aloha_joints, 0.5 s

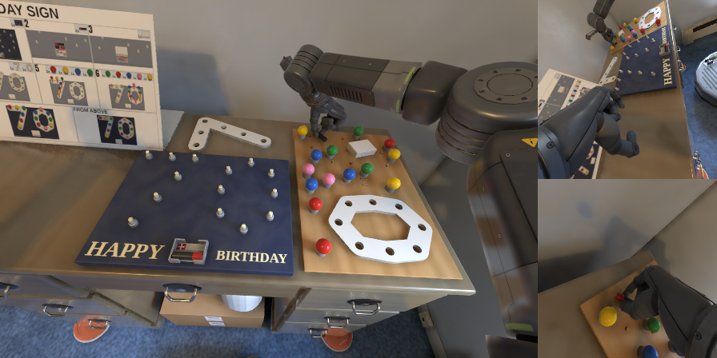R joints 122 27 -118 63 77 -91 110, 691 -325 27, 0 0 -100, 22 -97 0, 0, tips 14 36 124, 16 59 125, 7 44 67, -10 40 59, -21 40 54. L joints 102 59 -55 79 112 -98 -49, 546 337 153, 0 0 -100, -25 97 0, 31, tips 16 -15 107, 16 -79 107, 6 -44 74, -10 -40 66, -22 -39 59. Torso joints 110. Base. Head -15 33. Camera 226 -22 410, 62 -22 -75, -25 -97 8
[1.775, 1.036, -0.957, 1.377, 1.957, -1.702, -0.856, 0.32, 0.016, -0.015, 0.107, 0.016, -0.079, 0.107, 0.006, -0.044, 0.074, -0.010, -0.040, 0.066, -0.022, -0.039, 0.059, 2.127, 0.480, -2.059, 1.098, 1.337, -1.581, 1.927, 0.00, 0.014, 0.036, 0.124, 0.016, 0.059, 0.125, 0.007, 0.044, 0.067, -0.010, 0.040, 0.059, -0.021, 0.040, 0.054, 0.110, 0.000, 0.000, 0.000, -0.264, 0.570]

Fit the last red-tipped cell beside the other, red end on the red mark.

[1.778, 1.037, -0.956, 1.378, 1.957, -1.704, -0.855, 0.32, 0.016, -0.016, 0.107, 0.016, -0.079, 0.107, 0.006, -0.044, 0.075, -0.010, -0.040, 0.066, -0.021, -0.039, 0.060, 2.270, 0.529, -2.004, 1.423, 1.436, -1.651, 1.921, 0.00, 0.016, 0.053, 0.119, 0.018, 0.045, 0.120, 0.007, 0.045, 0.063, -0.010, 0.041, 0.057, -0.021, 0.041, 0.052, 0.110, 0.000, 0.000, 0.000, -0.263, 0.568]
